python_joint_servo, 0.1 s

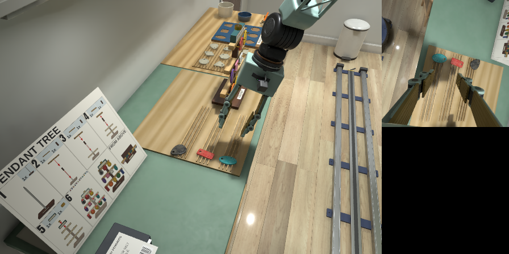R joints 11 35 117 40 24 24, 759 -53 982, 21 23 -95, 92 29 27, 68. Torso joints 160. Base. Camera 479 644 1656, 40 -61 -68, -84 -55 0
arm.servo_j([0.194, 0.607, 2.039, 0.705, 0.416, 0.414])
arm.gripper.move(0.068)
torso.move(0.160)
base.move(0.000, 0.000, 0.000)

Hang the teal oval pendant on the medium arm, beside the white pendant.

arm.servo_j([0.108, 0.641, 2.001, 0.413, 0.454, 0.759])
